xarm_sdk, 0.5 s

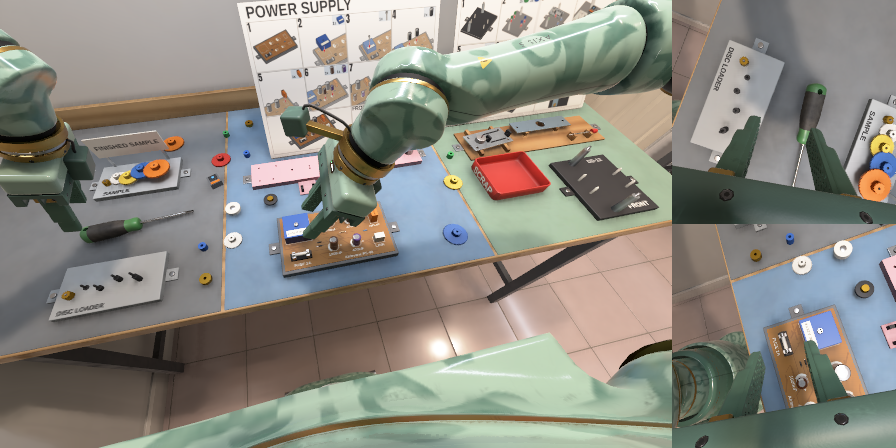R 386 -24 134, 5 51 -86, 99 -11 0, 40. L 478 331 135, -5 36 -93, 99 14 1, 46. Base. Head -12 58. Camera 164 -15 463, 52 -11 -85, -21 -98 0
right.set_servo_cartesian([386.5, -24.4, 133.9, -179.8, -30.7, 83.8])
right.set_gripper_position(309)
left.set_servo_cartesian([477.6, 331.5, 135.0, 179.7, -21.3, 98.4])
left.set_gripper_position(358)
base.move(0.0, 0.0, 0.0)
head.move(-12.3, 57.7)

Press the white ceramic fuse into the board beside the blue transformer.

right.set_servo_cartesian([395.4, -87.1, 214.2, -179.7, -22.7, 74.6])
left.set_servo_cartesian([477.5, 331.4, 135.1, 179.6, -21.3, 98.4])
base.move(-0.1, 0.0, 0.0)
